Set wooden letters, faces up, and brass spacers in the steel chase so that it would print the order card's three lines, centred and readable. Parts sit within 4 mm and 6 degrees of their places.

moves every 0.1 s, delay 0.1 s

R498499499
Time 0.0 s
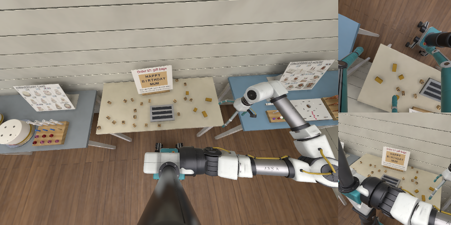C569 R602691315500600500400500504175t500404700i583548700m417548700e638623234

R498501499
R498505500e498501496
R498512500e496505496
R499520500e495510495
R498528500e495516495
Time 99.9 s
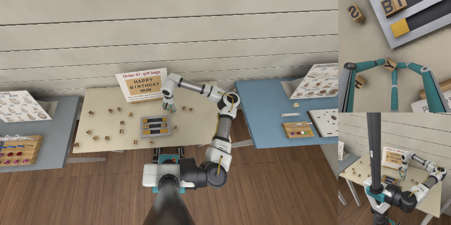C569 R503725342504600495437507577024t500466700i509505700m491505701e585652319

hold
R499485499
R499472498500502500500
R496466497501509499500
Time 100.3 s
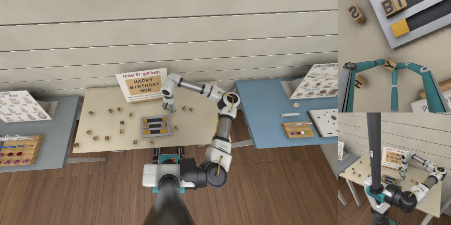C569 R503722342504600495437507577023t500466700i508505700m491505701e585650318

R492471493501519499500
R486481491502532498500
R481489487502544498500
R479493485502552498500e486492504
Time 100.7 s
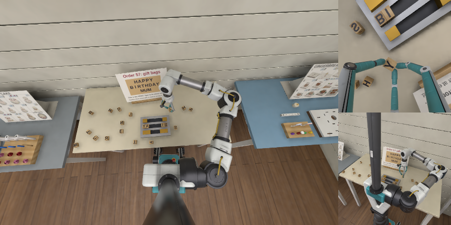C569 R501715341504600495455506589023t500466700i508505700m491505701e583647319

R477495484502556498500e485491504
R478495485502557498500
R477496484502558498500
R477496484503558498500
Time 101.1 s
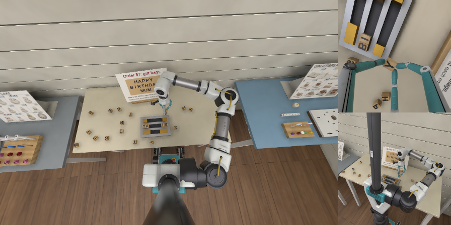C569 R493714336504600495522504598023t500466700i508505700m491505701e577643321

R477497484503558498500
R477497484502557499500
R477498484502557499500
R477498484502558499500
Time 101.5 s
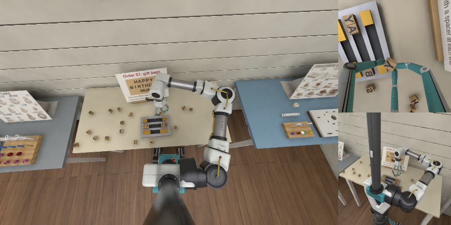C569 R486713331503600495575501566023t500466700i508505700m492505701e572642322

R478499484502558498500e483490502
R478499484502558498500
R478500484501558498500
R477500484501558499500
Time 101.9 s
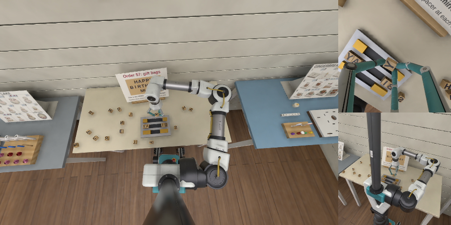C569 R479713327502600496600498509023t500466700i508505700m492505701e566638323

R477501484501558499500
R477501485501558499500
R477502484501557499500
R477502484501557499500
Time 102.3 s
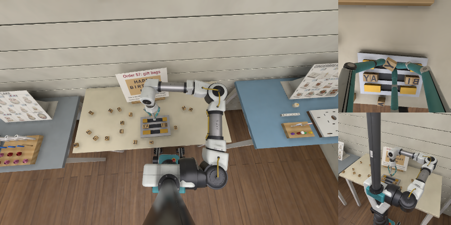C569 R473714323501600496589497455023t500466700i508505700m492505701e561637323

R477502484501558498500e479489499
R478503484501558498500e478487498
R478503485501557499500
R481503486500549499500
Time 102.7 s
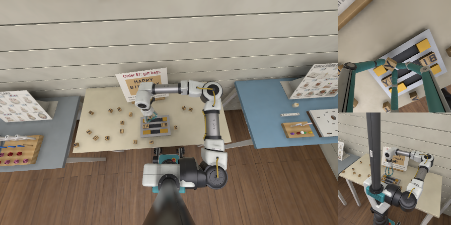C569 R466715319501600497546497411023t500466700i508505700m492505701e555634324

R485502489500539500500
R490501493500525500500
hold
hold
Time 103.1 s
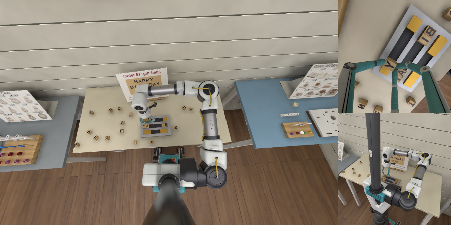C569 R462716316500600497506497400023t500466700i508505700m492505701e550631324

hold
hold
hold
R500506499499499500500
R500512498
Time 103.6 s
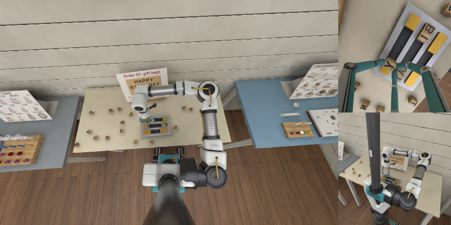C569 R461716316500600497504497400023t500466700i508505700m492505701e549631324

R500515499499499499500
R500513499
R499508499
R499504500
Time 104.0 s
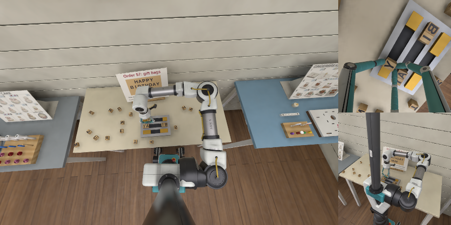C569 R462721316500600496505496400023t500466700i508505700m492505701e549634324

R499502501
R498501501
R498503499502500501500
R497504497505500501500
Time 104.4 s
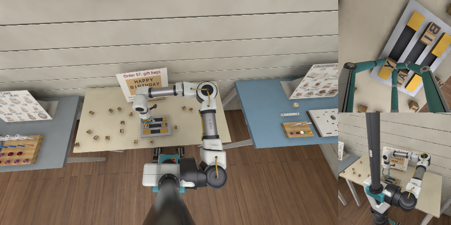C569 R462722316500600496505496400023t500466700i508505700m492505701e549635324

R498505495507500501500
R498504495508500500500
R498503496506500500500
hold
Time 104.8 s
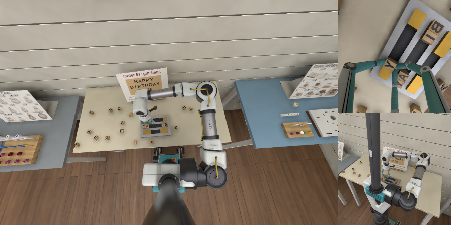C569 R461724316500600503505503400023t500466700i508505700m492505701e548633324

hold
hold
hold
Rt500496500i502501499m498501499
hold
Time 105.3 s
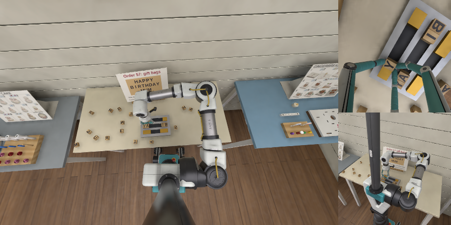C569 R461724316499600505505505400023t500466700i508505700m492505701e547632324

Rt500496500
Rt500499500i504502501m496502501
Rt500501500i503502501
Ri502501501m498501501
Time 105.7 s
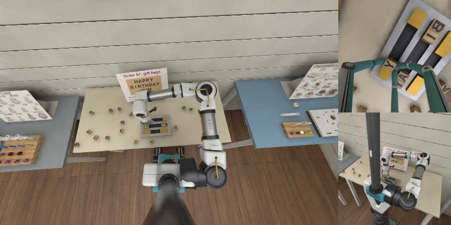C569 R461724316500600505505505400029t500461700i510506699m490506700e547632324

Rm499500500
Rt500500499m499500499
Ri501500499
hold
hold
Ri500501500
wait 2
R499489499
R499479499
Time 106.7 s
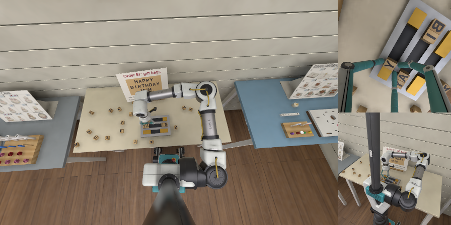C569 R461724316500600505505505400032t500463699i513508699m487507700e547632324

R499471500499500500500
R499470499497500500500
R499478500496500499500
R499487500496500499500
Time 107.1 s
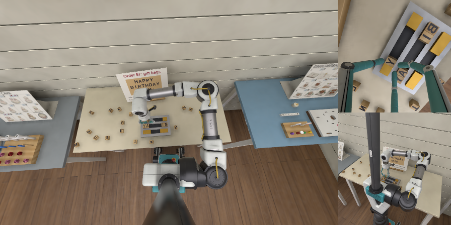C569 R461717316499600504505504400032t500463699i513508699m487507700e548629323

hold
hold
hold
hold
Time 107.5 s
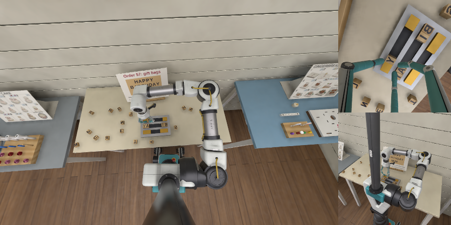C569 R461714316500600500505500400032t500463699i513508699m487507700e549629323

B499504500
B496513500
B493524499
B490534499
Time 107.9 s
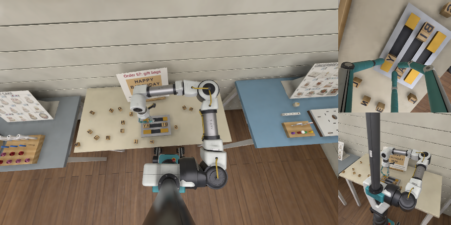C569 R459713316499600500505500400032t500463699i513508699m487507700e544629323

B487542499
B485549500
B483555500
B481561499
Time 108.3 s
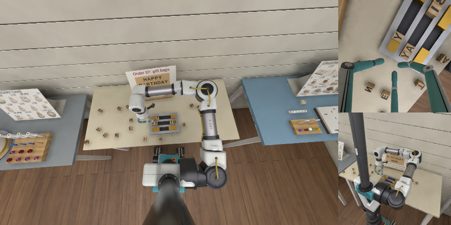C569 R458714316500600500505500400032t500463699i513508699m487507700e547629324

B480565499
B479568499
B479570499
B479570499
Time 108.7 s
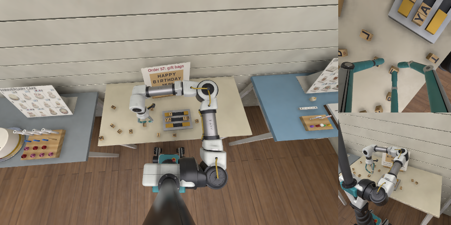C569 R459714316500600500505500400032t500463699i513508699m487507700e550629324

B480568499
B480565499
B481560499
B483554499
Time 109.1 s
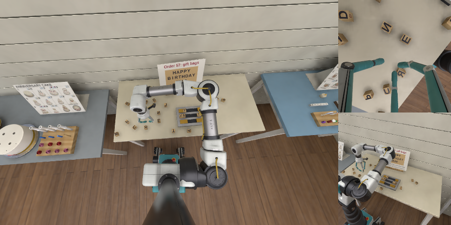C569 R461714316500600500505500400032t500463699i513508699m487507700e549629323

B486548499
B488540499
B491531500
B493522500
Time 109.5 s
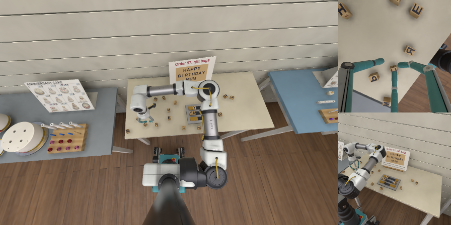C569 R462714316501600500505500400032t500463699i513508699m487507700e553629323

B496512500
hold
hold
hold
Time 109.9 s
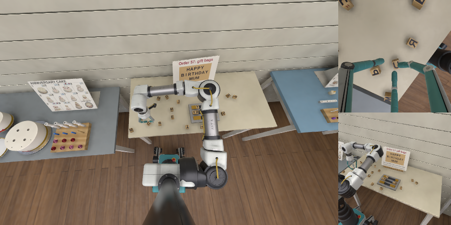C569 R463714316500600500505500400032t500463699i513508699m487507700e552629323

hold
hold
hold
hold
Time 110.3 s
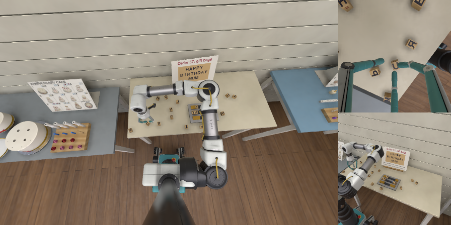C569 R461714316500600500505500400032t500463699i513508699m487507700e549629323

hold
hold
R488498492501497500500
R475498485501493500500
R456498474502487501500
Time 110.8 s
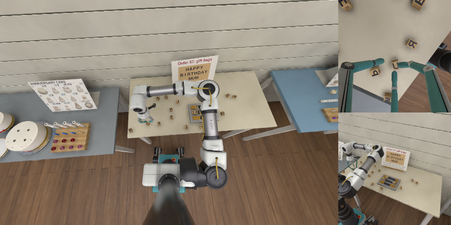C569 R461714315500600500506500400032t500463699i513508699m487507700e548629323

R441501466503483501500
R432507460504481501500
R429513458505480501500
R438517462504482501500
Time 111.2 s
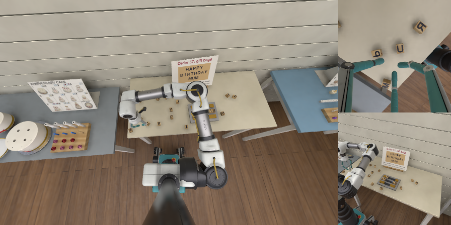C569 R442714306499600503524503403032t500463699i513508699m487507700e525630320

R451517470503486501500
R470511481502491501500
hold
R495501496
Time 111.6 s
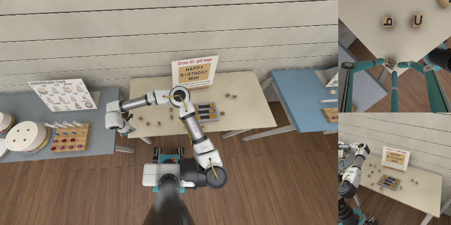C569 R427719298498600506538506408032t500463699i513508699m487507700e513632317

hold
hold
hold
hold
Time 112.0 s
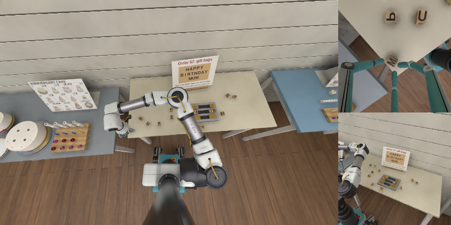C569 R426720297498600507539507408032t500463699i513508699m487507700e513632316

hold
hold
R501499499
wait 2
R502503499
R504506498500501500500
R504512498
R503514498
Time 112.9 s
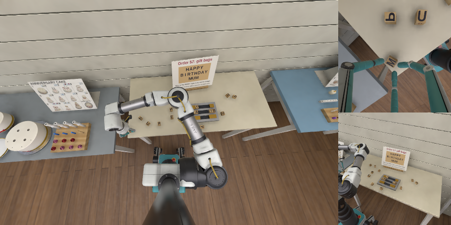C569 R427721297498600507539507408032t500463699i513508699m487507700e513633317

R501515499
R500513499
hold
hold
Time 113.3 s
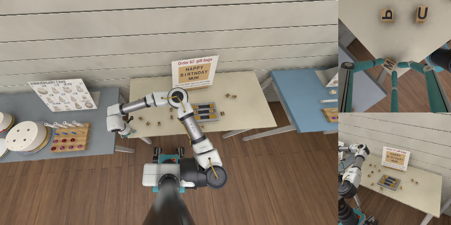C569 R428725297498600506538507408032t500462699i513508699m487507700e513635317

hold
R500500499
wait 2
Rt500504501i498499501m502499501
Rt500504501
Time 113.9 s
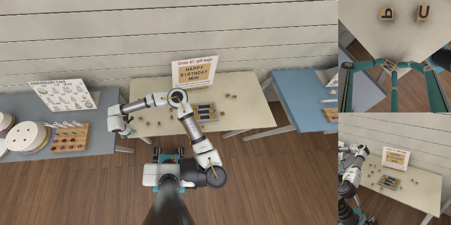C569 R428726297498600507538507408032t500463699i513508699m487507700e513635317

Rt500504500
Rt500506499i497498500m504498499
Rt500506499m504498499
Rt500506499i497497500
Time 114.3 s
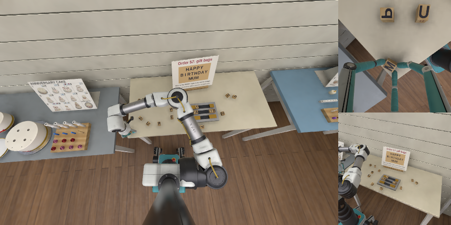C569 R428726297498600506538507408027t500467700i511507701m489507701e513635317

Rt500506499i497496499m503497499
Ri497494499m503495499
Ri497494498m502494499
Ri497494498m502494499
Rm503494499
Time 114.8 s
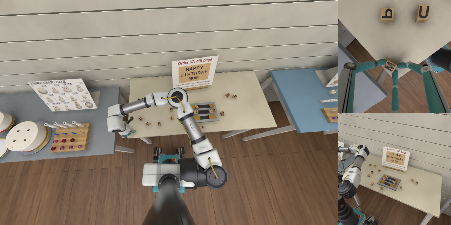C569 R428726297498600506538507408024t500467700i510507701m491506700e513635317

hold
hold
R500485499
R502472499
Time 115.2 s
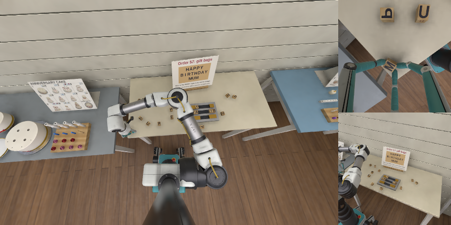C569 R428726297498600506538507408024t500467700i510506700m491506701e513635317

R513466501500501500500
R529472504500502500500
R551482509499503500500
R569489513498504500500
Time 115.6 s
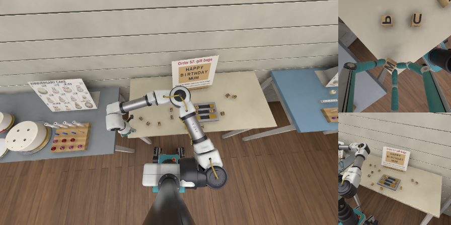C569 R433717298498600507537507407024t500467700i510506700m491506701e521630319

R581493515497505500500
R586494515497505499500
R587495514497505499500
R587496514498505498500
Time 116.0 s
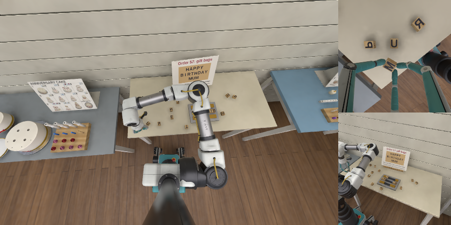C569 R454715301497600505533505406024t500467700i510506700m491506701e540628322

R587497514498505498500
R586497515498505498500
R586497515497505499500e594504478
R585498515497505499500
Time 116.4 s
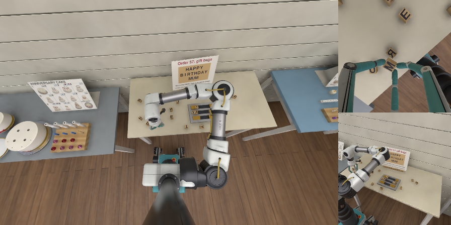C569 R481714305498600503528503404024t500467700i510506700m491506701e569629321

R585498514498505499500
R585499514498505498500
R585500514498505498500
R585501515498505498500e581515442
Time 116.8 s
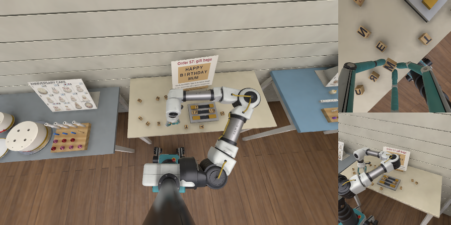C569 R512714310498600500522500402024t500467700i510506700m491506701e604633306

R586501514498505498500
R586501514498505498500
R585501514498504498500
R585502515498505498500
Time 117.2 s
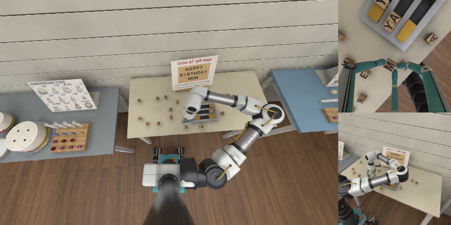C569 R539714314499600498517498401024t500467700i510506700m491506701e626638284

R585503515498505499500e542519434
R583503515498505498500e535516438
R573503512498504498500
R557502509499503498500
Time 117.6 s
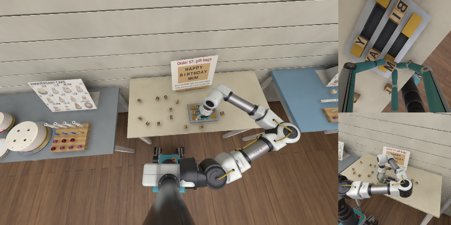C569 R563715318499600495512495401024t500467700i510506700m491506701e635643269

R535501505
R517499503500501499500
hold
hold
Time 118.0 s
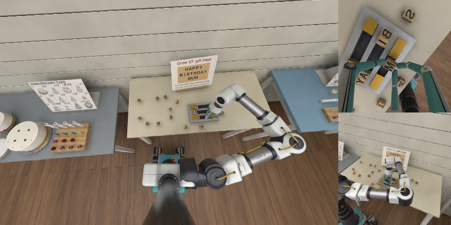C569 R577716320500600494509494401024t500467700i510506700m491506701e638646260

hold
hold
hold
R497499499
hold
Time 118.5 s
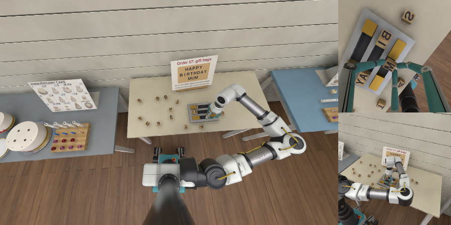C569 R578716320500600494509494401024t500467700i510506700m491506701e638646260

hold
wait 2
R498500499499501500500
R498503499498502501500
R498508499
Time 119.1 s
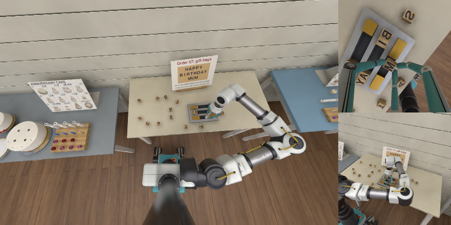C569 R577716320500600494509494401024t500467700i510506700m491506701e638646260

R498512499
R499513499
R499511499
R499507500
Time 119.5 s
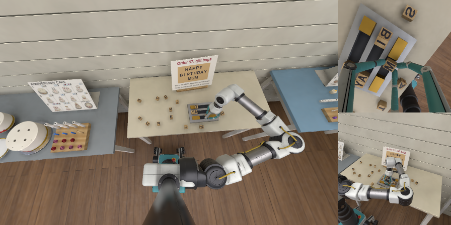C569 R577720320499600492507492401024t500467700i510506700m491506701e638647261

R499504501
R498502502
hold
R500502500503500500500
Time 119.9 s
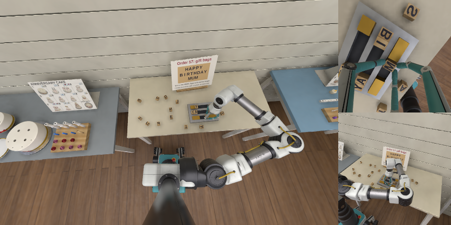C569 R577722321499600492507492401024t500467700i510506700m491506701e638647262

R501504497505500500500
R502505496507500501500
R501504495508500501500
hold
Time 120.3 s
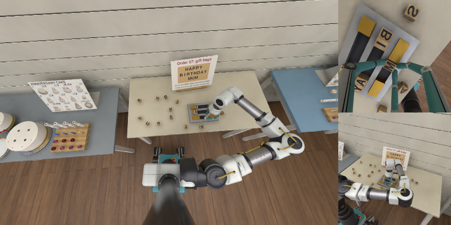C569 R577723321498600497507497400023t500467700i508506700m491506701e639648258

hold
hold
hold
hold
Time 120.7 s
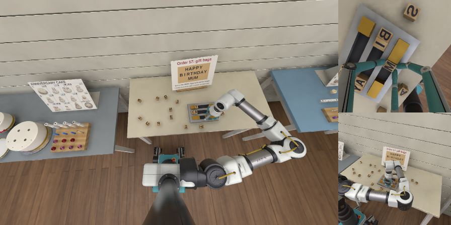C569 R578724320498600501507501400023t500467700i508506700m491506701e640649255

hold
hold
R500500499
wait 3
Rt500497500i502501500m497502500
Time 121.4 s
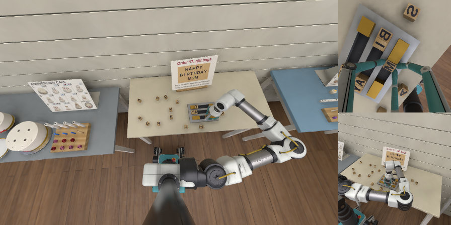C569 R578724320498600501507501400023t500467700i508506700m491506701e640649255

Rt500496500
Rt500495500i502501499
Rt500498500i503501499m498501500
Rt500501500i503500500m498501501
Ri503501501m498501501
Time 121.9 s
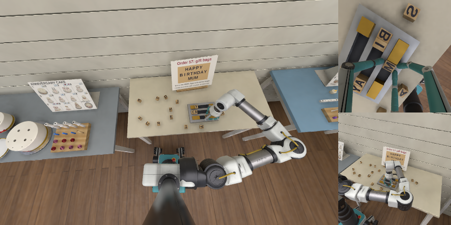C569 R578724320498600501507501400030t500462700i511507699m489507700e640649255

Rt500502500i501501501m499500501
Rm500499501
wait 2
Rm500499500
R499498499
R499489499m499499500
R497479499
